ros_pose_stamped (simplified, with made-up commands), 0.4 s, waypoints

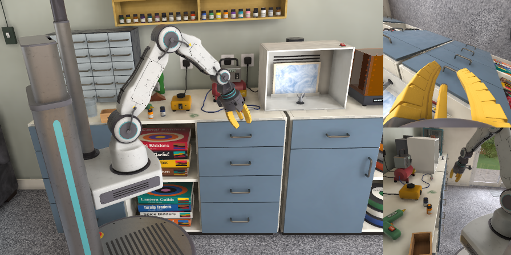R 562 -30 467, 44 -3 -90, -90 1 -44, 40. Camera -202 -1026 987, 42 82 -40, 88 -48 -5
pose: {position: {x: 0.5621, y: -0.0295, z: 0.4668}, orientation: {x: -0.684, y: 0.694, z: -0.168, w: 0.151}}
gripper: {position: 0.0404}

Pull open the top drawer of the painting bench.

pose: {position: {x: 0.5763, y: -0.0186, z: 0.4259}, orientation: {x: -0.692, y: 0.676, z: -0.188, w: 0.170}}
gripper: {position: 0.0393}
